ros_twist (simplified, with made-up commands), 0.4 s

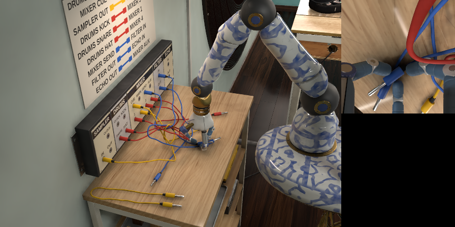R 438 24 4, 2 1 -100, 56 -83 0, 26, tips 0 -20 132, 19 11 131, -18 10 132. Base. Camera 90 1079 896, 33 -76 -56, -93 -37 -5

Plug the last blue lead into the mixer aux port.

twist: {linear: {x: -0.008, y: -0.006, z: -0.014}, angular: {x: -0.19, y: 0.28, z: 0.14}}
gripper: {position: 0.025}
thumb: {thumb_x: 0.000, thumb_y: -0.006, thumb_z: 0.000}
index: {index_x: 0.006, index_y: 0.003, index_z: 0.001}
middle: {middle_x: 0.011, middle_y: -0.006, middle_z: 0.000}
cmd_vel: {linear: {x: 0.000, y: 0.000}, angular: {z: 0.000}}
